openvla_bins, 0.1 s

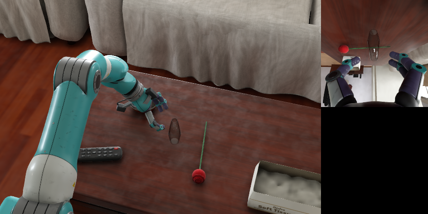R 8 32 1351, 61 56 57, 5 -73 68, 59, tips 0 -37 115, 10 36 115, -10 36 115. Camera 1124, -2 -68 -74

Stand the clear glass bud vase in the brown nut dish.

134 136 136 128 128 128 129 128 130 127 128 128 128 128 128 128
